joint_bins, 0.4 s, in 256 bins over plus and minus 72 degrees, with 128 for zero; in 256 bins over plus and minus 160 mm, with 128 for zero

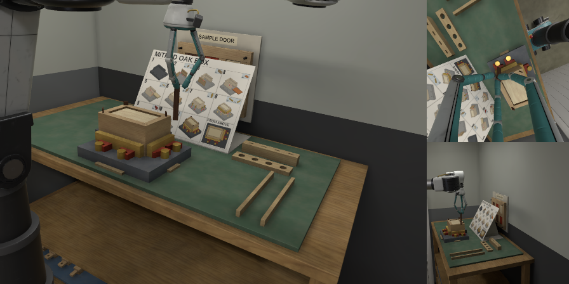R joints 94 34 -87 120 94 -92 -38, 489 -47 247, 1 1 -100, -56 83 0, 7, tips 0 -17 200, 6 3 200, -6 3 200. Torso joints 467. Base. Camera -257 -544 456, 82 41 -39, 48 -88 8

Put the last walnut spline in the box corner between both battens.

128 121 130 137 130 128 130 0 128 128 128 128 128 128 128 128 128 128 128 128 128
